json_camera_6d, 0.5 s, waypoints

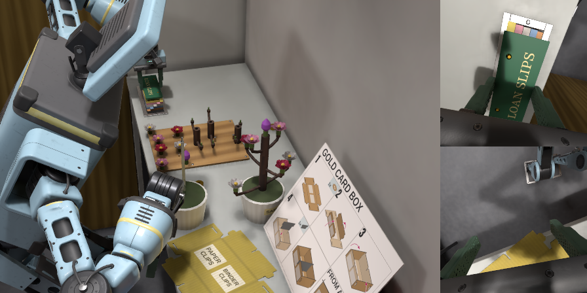R -166 261 1495, -20 79 58, -6 -60 80, 110. L -242 -217 2161, 0 80 61, -97 15 -19, 57. Base. Camera 1183, 0 -80 -60
{"right": {"position": [-0.166, 0.261, 1.495], "rotation": [-0.977, -0.132, -0.166, -0.056, -0.597, 0.800], "gripper": 0.110}, "left": {"position": [-0.242, -0.217, 2.161], "rotation": [0.240, 0.587, -0.773, -0.971, 0.147, -0.189], "gripper": 0.057}, "base": [0.000, 0.000, 0.000]}

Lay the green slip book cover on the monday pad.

{"right": {"position": [-0.166, 0.261, 1.495], "rotation": [-0.977, -0.131, -0.166, -0.056, -0.597, 0.800], "gripper": 0.110}, "left": {"position": [-0.242, -0.214, 2.163], "rotation": [0.240, 0.587, -0.773, -0.971, 0.147, -0.189], "gripper": 0.052}, "base": [0.000, 0.000, 0.000]}
